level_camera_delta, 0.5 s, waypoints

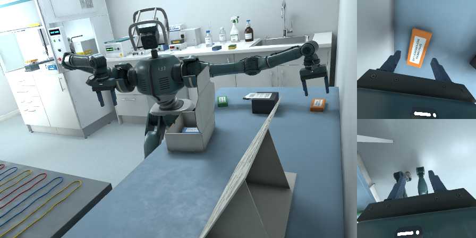R -410 388 1295, 0 100 -1, -97 0 24, 60. L 591 468 1256, 15 99 -8, -86 17 49, 79. Base. Camera 546, -6 37 93, 99 15 0

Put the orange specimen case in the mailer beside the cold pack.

R500500500 L507557496500499500489 B500500500
